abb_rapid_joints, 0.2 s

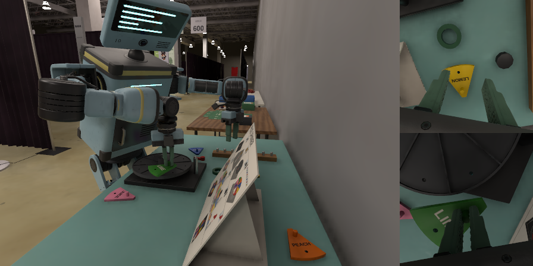R joints 112 35 -100 123 -96 81 -53, 379 -112 116, 0 1 -100, 62 78 1, 10. L joints 105 40 -82 105 86 -94 62, 484 177 161, 0 -1 -100, 4 100 -1, 46. Torso joints 444. Base. Camera 914 -635 433, -58 77 -27, 80 60 0
T_ROB_R: MoveAbsJ [111.9,34.5,-100.2,123.0,-96.2,80.9,-52.8], vmax, fine, tool0;
T_ROB_R: g_MoveTo 10.5;
T_ROB_L: MoveAbsJ [104.7,39.7,-82.1,104.5,85.6,-94.0,62.1], vmax, fine, tool0;
T_ROB_L: g_MoveTo 46.1;
Set_torso [444.2];
Set_base [0.0,0.0,0.0];

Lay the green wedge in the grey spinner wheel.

T_ROB_R: MoveAbsJ [111.7,31.9,-99.0,125.1,-95.2,81.5,-27.6], vmax, fine, tool0;
T_ROB_R: g_MoveTo 0.3;
T_ROB_L: MoveAbsJ [104.3,39.6,-82.3,104.3,85.4,-93.8,62.0], vmax, fine, tool0;
Set_torso [446.0];
